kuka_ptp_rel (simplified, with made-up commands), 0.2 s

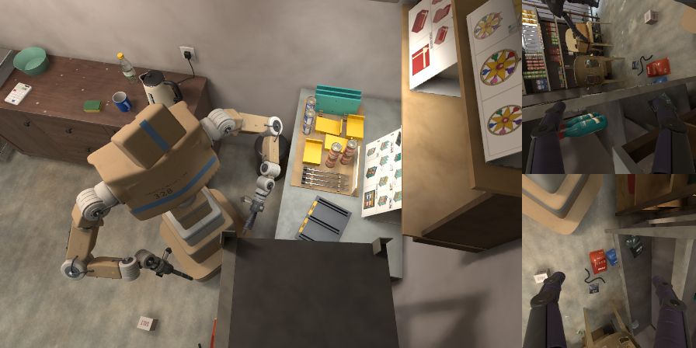R joints 14 48 -47 122 -54 -52 82, 294 -226 780, 34 21 -92, 76 51 40, 126, tips 0 -74 146, 0 74 147. L joints 9 54 -49 108 -19 4 36, 342 149 850, 41 -80 -44, -22 38 -90, 126, tips 0 75 146, 0 -74 147. Torso joints 537. Base. Camera 717 -42 2306, -35 26 -90, 62 78 -1

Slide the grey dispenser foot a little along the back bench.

R: PTP_REL {A1 -2.40, A2 0.97, A3 1.29, A4 0.13, A5 4.48, A6 1.00, A7 0.08}
R: GRIP(113.7)
R: SET_thumb({thumb_x 0.0, thumb_y 11.9, thumb_z 0.0})
R: SET_index({index_x 0.0, index_y -11.9, index_z -0.1})
L: PTP_REL {A1 -3.01, A2 0.97, A3 1.64, A4 2.92, A5 3.44, A6 -2.33, A7 2.62}
